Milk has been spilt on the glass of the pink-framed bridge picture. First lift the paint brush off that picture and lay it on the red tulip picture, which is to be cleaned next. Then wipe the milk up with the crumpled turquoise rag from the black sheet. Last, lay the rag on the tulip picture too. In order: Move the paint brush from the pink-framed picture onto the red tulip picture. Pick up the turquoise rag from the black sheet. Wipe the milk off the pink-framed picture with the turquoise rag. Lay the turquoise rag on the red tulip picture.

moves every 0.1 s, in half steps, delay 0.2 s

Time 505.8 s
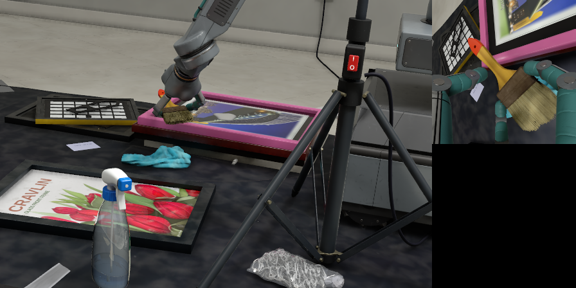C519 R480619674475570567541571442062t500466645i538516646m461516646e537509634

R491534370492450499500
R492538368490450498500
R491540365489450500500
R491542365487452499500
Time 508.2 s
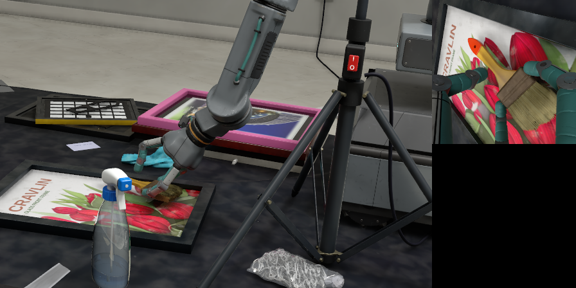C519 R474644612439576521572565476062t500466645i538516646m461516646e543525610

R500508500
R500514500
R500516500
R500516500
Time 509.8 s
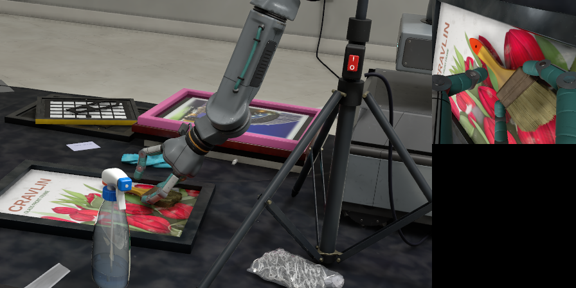C519 R475648612439577520573564476062t500466645i538515646m461515646e544529611

R496498500t500495501i489501499m510501499
R493494501t500483502i503508501m497508501
R490492502t500474502i514515501m486515501
R489490504t500477501i517514500m484513500
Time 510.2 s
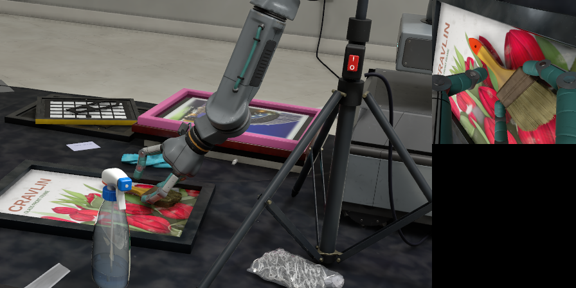C519 R474648612439577520573564476065t500463645i539516646m461516646e544529611

R489490504i514511500m486511500
Ri510509499m490508499
R496498500m494506499
Ri504505499m497504499
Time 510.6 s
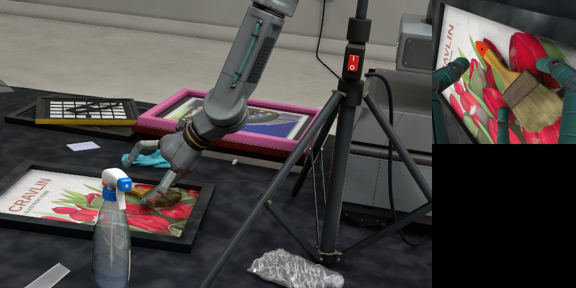C519 R473646612439576520572564476105t500438647i553529647m447529647e544528611

hold
Ri501502499
Rm500501500
R500502500i499501500m501501500
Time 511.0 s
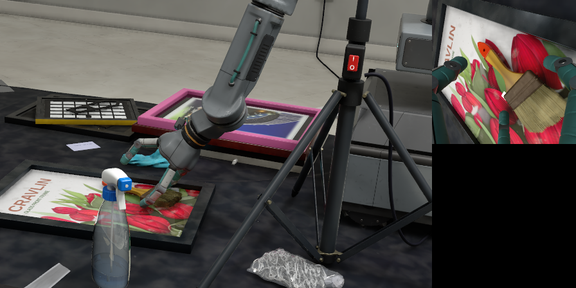C519 R472645612439576520573564476115t500437647i557533646m442534646e543527612

R500496500m501500500
R499488502i498500501m502500500
R498474504501502498500i498498501m502499500
R500462511t500503499i495496500m505496500
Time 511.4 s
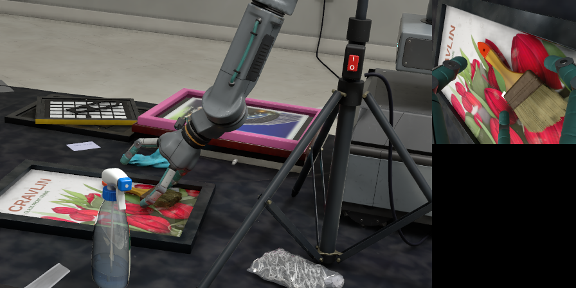C519 R472645612439577520573564476115t500437647i557534646m443534646e543527612

R499454528500504496500i496496500
R501454548500508496500t500502500i496497500m505496500
R502462577500512496500t500502500i496497500
R502474601502516496500
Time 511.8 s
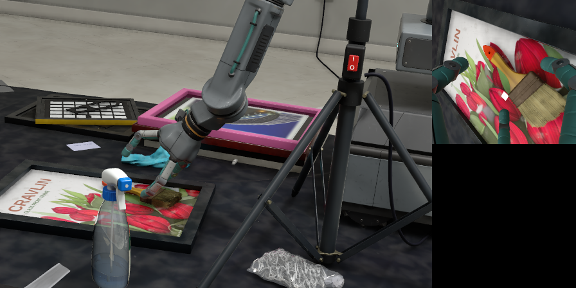C519 R473640614440577521573564475107t500439646i553531646m447531646e542521612

R505486624502520496500t500502500i498499500
R505494639502522496500i496498501m504498501
R507500649501524498500t500505500i490495500m510494500
R507504651500524500500t500501500i497498500m503498500
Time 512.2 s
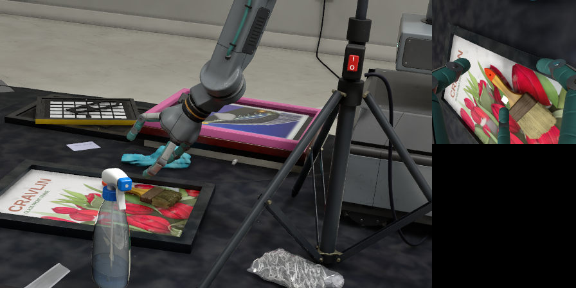C519 R473634631444578527572562469100t500442646i549529646m450529646e539514623

R507504651499524502500i503502500m497502500
R506504647499524502500i506503500
R506504633500522504500
R505504613500520504500
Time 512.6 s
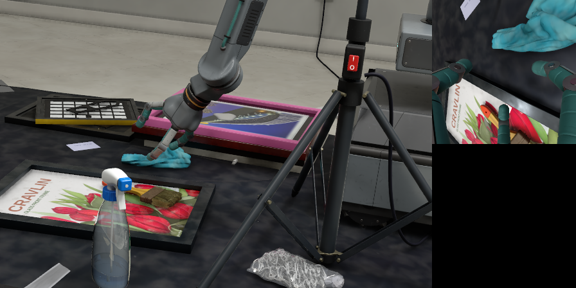C519 R474634651447578533568562461092t500443646i545526647m454526647e537513634

R504504587500514504500
R502502562501510503500
R501502538
hold
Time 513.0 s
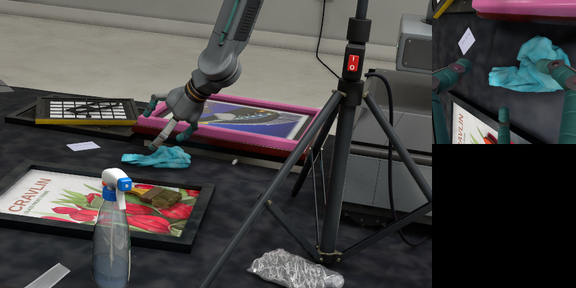C519 R476635672449577538562563453098t500443646i549528647m451528647e536514648

R501504507500502500500
hold
hold
hold
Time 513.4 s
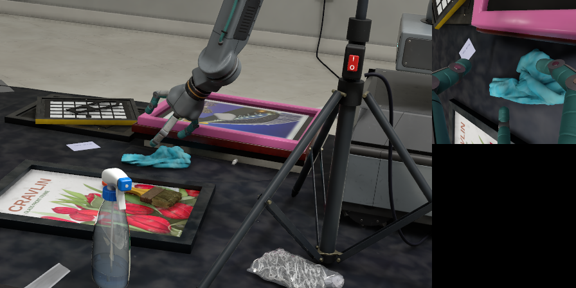C519 R476635675450577539561564452098t500443646i549528647m451528647e536514649

R498502499
hold
R498506499
R498512499
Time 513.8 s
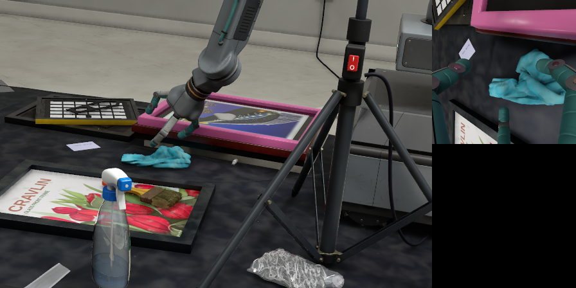C519 R476635675450577540560564452098t500443646i549528647m451528647e536514649

R498524499
R498536499
R498544499
R498548499
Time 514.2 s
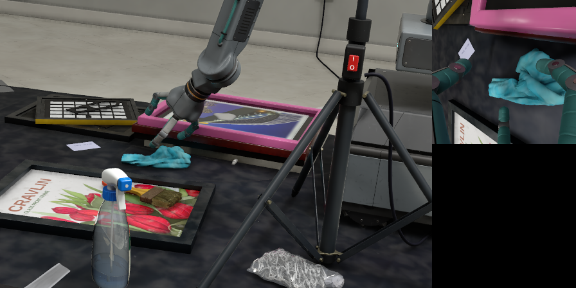C519 R476637675450577540560564452098t500443646i549528647m451528647e537517649

R500548500
R500546500
R500538500
R500530500
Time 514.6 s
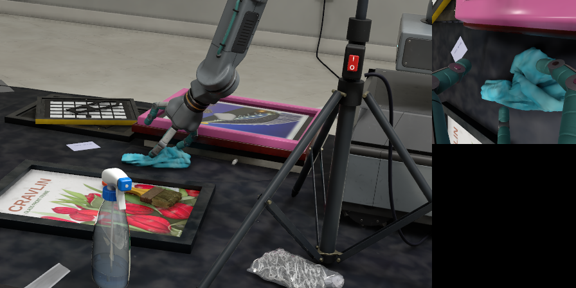C519 R475643675450577540560564452098t500443646i549528647m451528647e537523649

R500520500t500507500i496498500m504498500
R501514498
Ri496498500m504498500
R501506498t500504500i496497500m504497500
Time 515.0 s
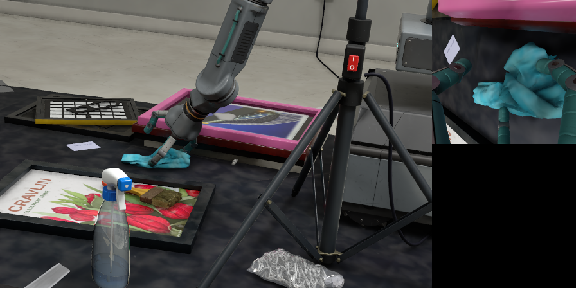C519 R476648675450577540560564452096t500444646i548528647m451528647e538528649

R501504498t500504500i496497500m504497500
R503504499t500504500i496498500m504498500
R503504499t500505500i495498500m505498500
R503504499t500505500i495498500m505498500
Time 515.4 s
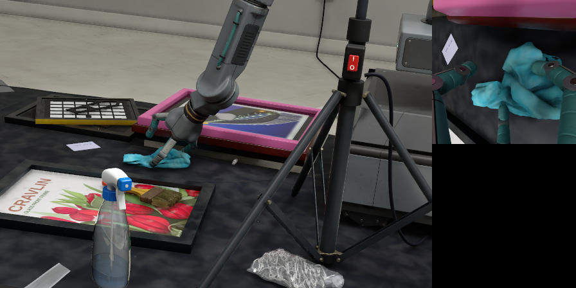C519 R476648675450577540560564452084t500451646i544525647m456525647e538529649

R502504496t500505500i496498500m505498500
R502504496t500505500i496497500m505498500
R503504497t500505500i496497500m504498500
R503504499t500505500i496498500m504498500
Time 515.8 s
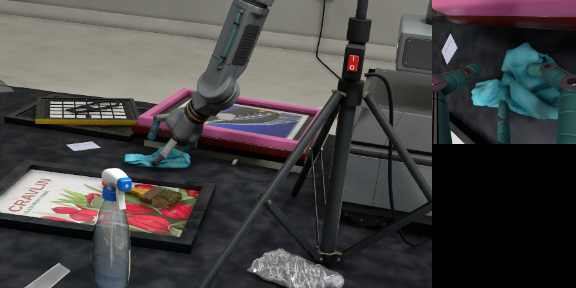C519 R476649675450577540560564452071t500458646i538522647m462522647e538529648

R503504499t500505500i495498500m504497500
R501504498t500505500i495498500m505497500
R501504498t500505500i495497500m505497500
R502504496t500505500i496497500m505498500
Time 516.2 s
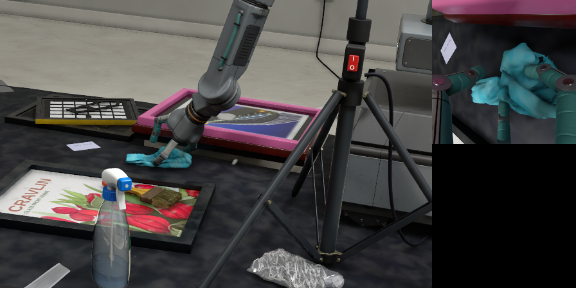C519 R477649674450577540560564452061t500464646i534520647m466520647e538529648

Rt500505500i496497500m505498500
R503504497t500505500i495498500m505498500
Rt500505500i495498500m505497500
R503504499t500505500i495498500m505497500
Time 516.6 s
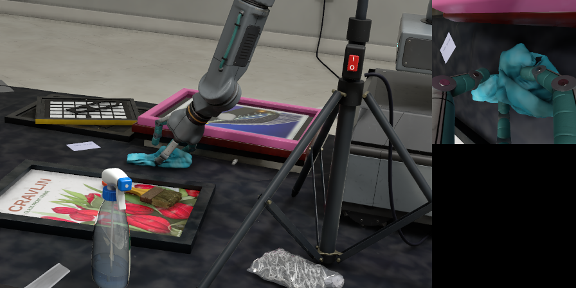C519 R477649674450577540560564452049t500470646i529516647m471517647e538529648

R501504498t500504500i495497500m505497500
R501504498t500504500i495497500m505497500
R502506496t500504500i495497500m505497500
Rt500504500i495497500m505497500
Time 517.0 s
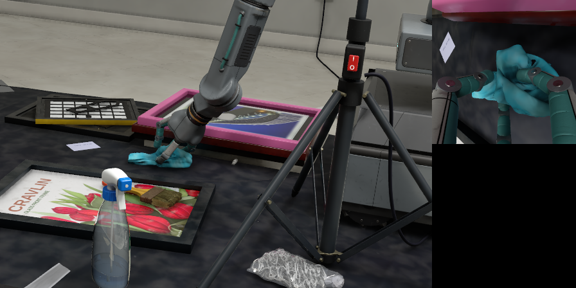C519 R478649674450577540560564452037t500476646i524514647m477514647e538529648

R503504497t500504500i495497500m505497500
R503504499t500504500i495497499m505497499
R503504499t500505500i495497499m505497499
R503504499t500505500i495497500m505497500
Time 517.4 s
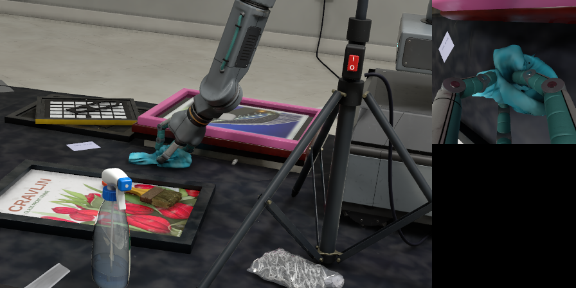C519 R478650673450577540560564452025t500481646i518511647m482510647e538529647

Rt500505500m504498500
R503504497t500505500i496498500m505498500
Rt500505500i495497500m505497500
R502504496t500505500i495497500m505497500
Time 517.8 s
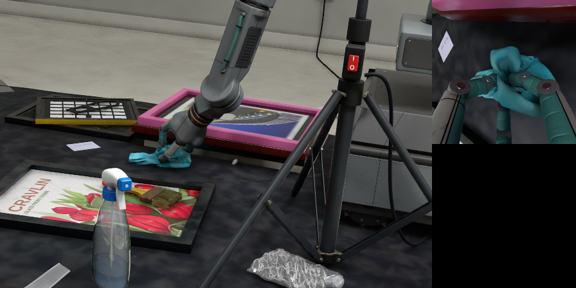C519 R479650673450577540560564452012t500488647i513507647m488507647e538529647

Rt500505500i495497500m505497500
R501500498t500506500i494497499m506496499
R500496500t500507499i493496498m507496498
R500488500t500502498i492495498m504497498
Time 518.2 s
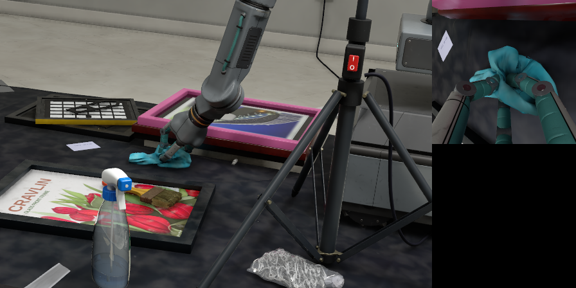C519 R479650673450577540560564452005t500491648i510506648m490506648e538529647

R500474500t500513493i484490490m517490490
R500456500501500498500t500523486i473484479m528483479
R500434500t500530480i465480469m536479469
R498412499
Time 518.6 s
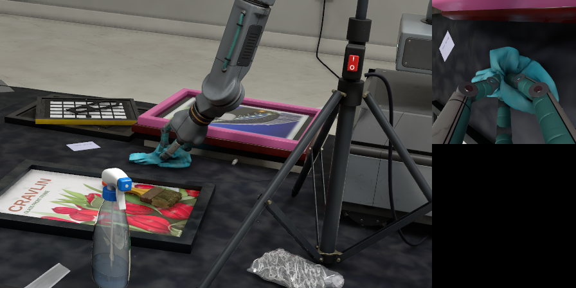C519 R479648673450577540560564452004t500491648i509505649m491505649e538527647

R498396499
R498384499
R500384500
R499394502
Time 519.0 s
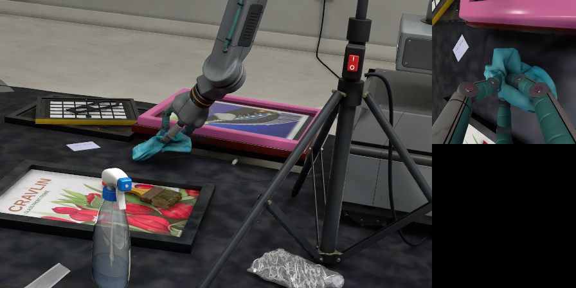C519 R479634672450577540561564452003t500492648i508506649m492506649e536510647

R499416502500500500500
R499440502
R500462500
hold
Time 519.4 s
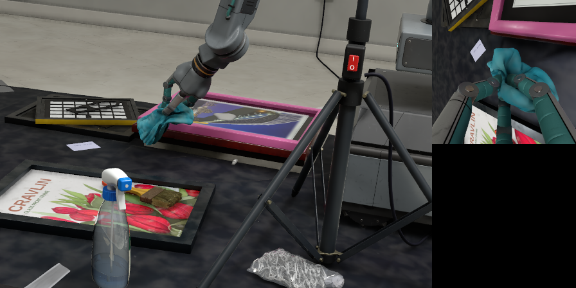C519 R479617673450577540561564453003t500492648i508506649m492506649e538495647

hold
hold
hold
hold
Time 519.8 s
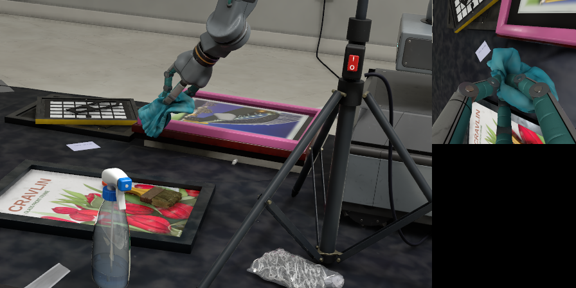C519 R479614672450577540561564453003t500492648i508506649m492506649e538492647

hold
hold
hold
hold
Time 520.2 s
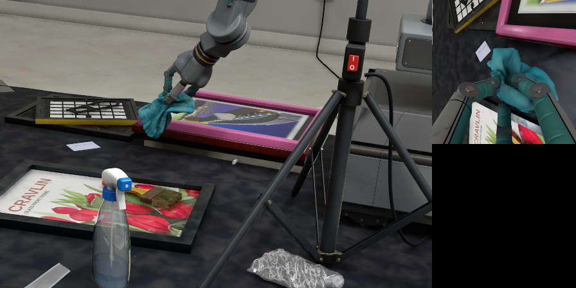C519 R479613672450577540561564453003t500492648i508506649m492506649e538492647

hold
hold
R499494502
R501488503
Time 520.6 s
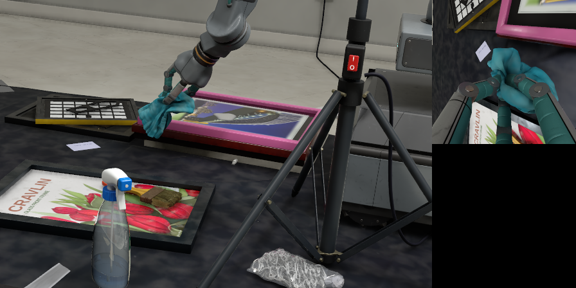C519 R479613672450577540561564453003t500492648i508506649m492506649e538492647

R509478510500504500500
R519472521498506499500
R535468539499512497500
R552468557500516496500
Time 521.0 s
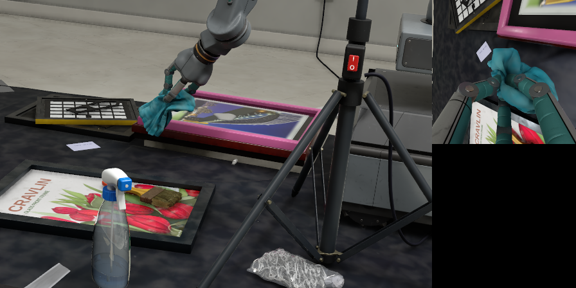C519 R479612673450577540560564452003t500492648i508506649m492506649e538491647

R570474576498524495500
R584484589499528493500
R591498598499532493500
R592510599500532496500
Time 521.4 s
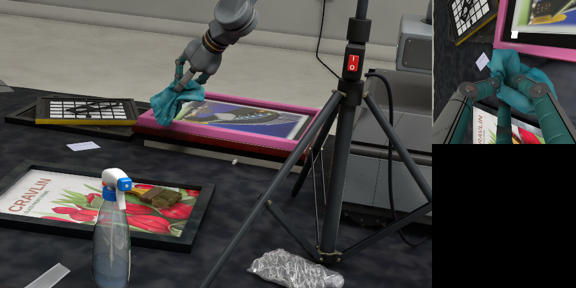C519 R488606682455578544557562446002t500492648i508506649m492506649e541483654

R592530599499534497500
R589546595499534497500
R586566589500534500500
R578578582502534501500
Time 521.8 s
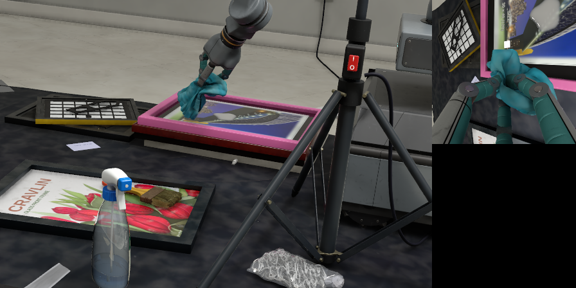C519 R501607696464579549549561438002t500493648i508506649m492506649e542482661

R568586571501532503500
R557584560503526503500
R544576545501520503500
R531568533501514503500
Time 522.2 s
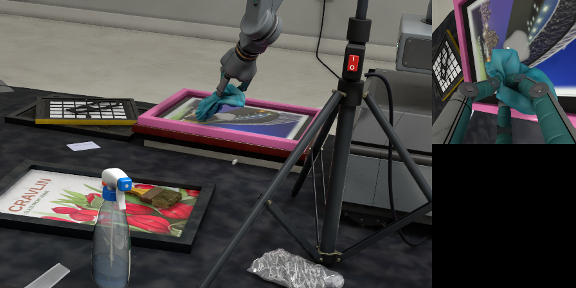C519 R514618709474579555537561430002t500493648i508506649m492506649e542491671

R518554519
R509542510
R503530503
R500522500
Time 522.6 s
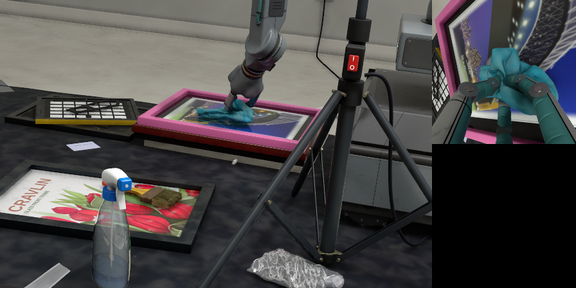C519 R520629715478579558529562427002t500493648i508506649m492506649e542502677

hold
hold
hold
hold
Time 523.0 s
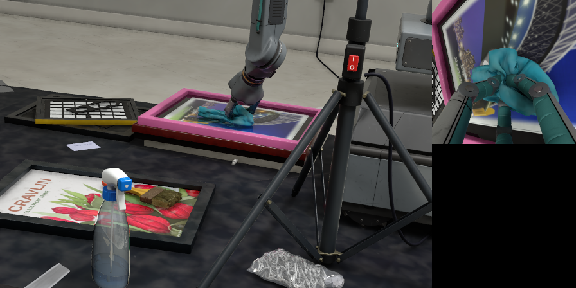C519 R521632716478578558529562427002t500493648i508506649m492506649e542506677

R509508510
R520510524
R528510547
R526508566
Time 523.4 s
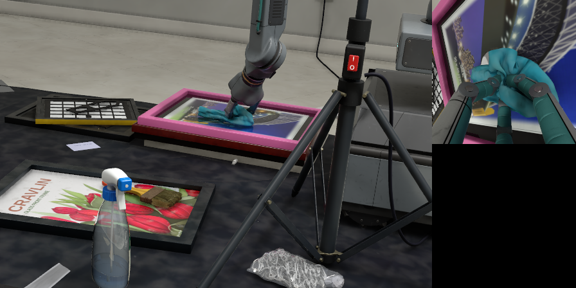C519 R521633716478578558529562427002t500493648i508506649m492506649e542506677

R509504580
R488504584
R460502577
R439502561
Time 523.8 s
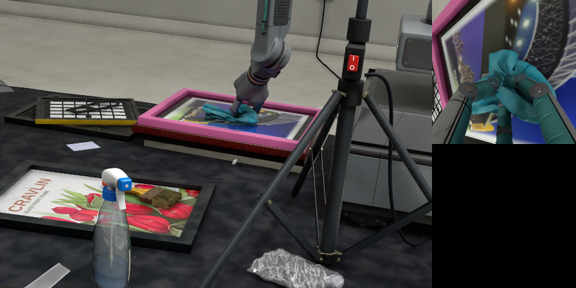C519 R525634724478579558529562427002t500493648i508506649m492506649e545507685

R421502536
R415502511
R417502479
R428502454
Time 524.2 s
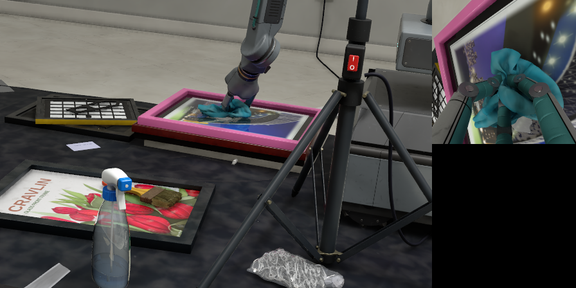C519 R517634735478579558529562427002t500493648i508506649m492506649e547509690

R449502432
R472504418
R503504417
R530504421
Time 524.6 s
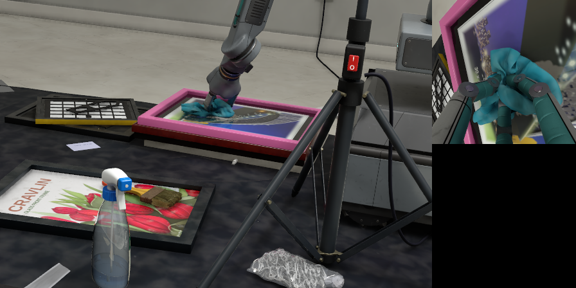C519 R506633730478578558529562427002t500493648i508506649m492506649e544511683

R555502439
R572502459
R583502490
R582504516
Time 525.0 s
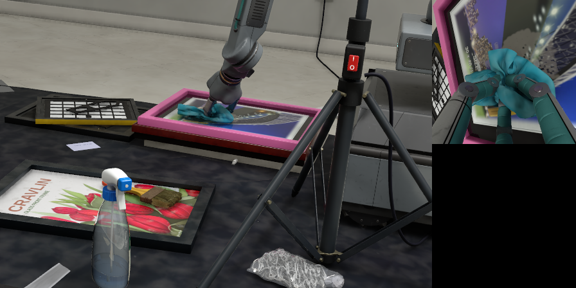C519 R509634717478578558529562427002t500493648i508506649m492506649e541508675

R568504545
R548504566500502500500
R520502579
R493502582
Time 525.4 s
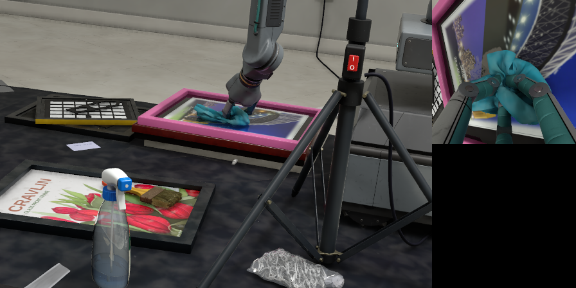C519 R520634718478578558529562427002t500493648i508506649m492506649e542507679

R463502571
R439502554
R423502526
R419502496
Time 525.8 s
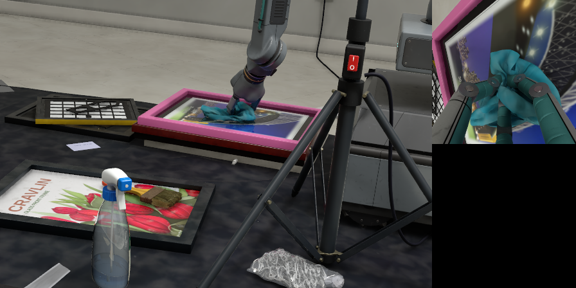C519 R522634730478578558528562427002t500493648i508506649m492506649e546508688

R431502464
R450502439
R480502426
R513504425
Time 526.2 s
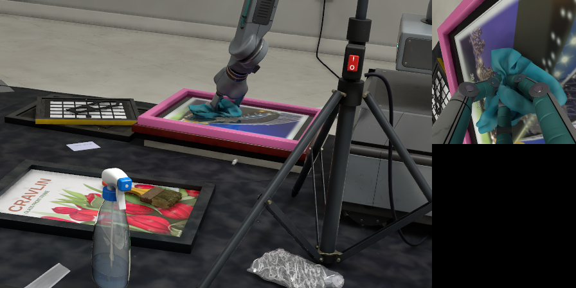C519 R510634732478578558528562427002t500493648i508506649m492506649e545510685

R544504443
R564504467
R568502503
R559502534
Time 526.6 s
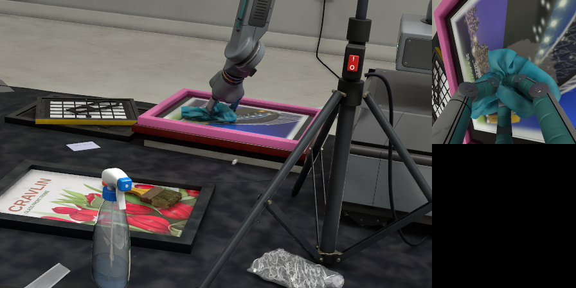C519 R511634720478578558528562427002t500493648i508506649m492506649e542509677

R532502557
R501502564
R471502551
R453502528
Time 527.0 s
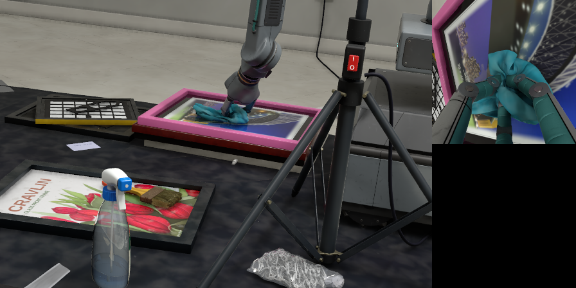C519 R519634725478578558528562427002t500493648i508506649m492506649e545508684

R450502500
R458504475
R480504465
R501504463
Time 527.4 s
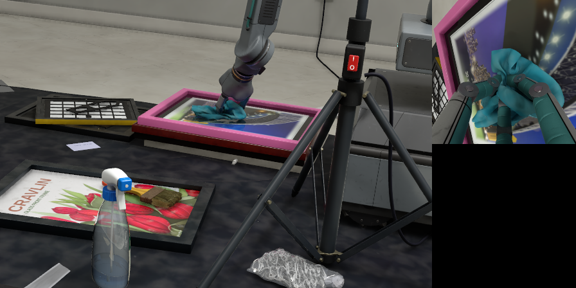C519 R513633729478578558528562427002t500493648i508506649m492506649e544509683

R516502472
R524502484
R520502494
hold
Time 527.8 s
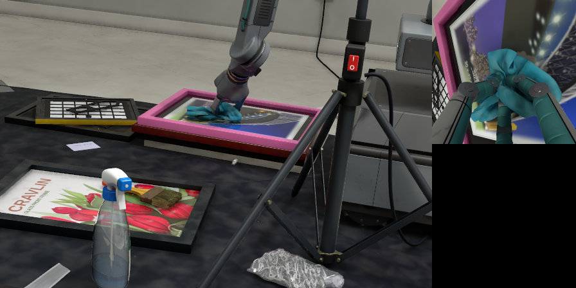C519 R512634724478578558528562427002t500493648i508506649m492506649e543509681

hold
hold
hold
R500496500
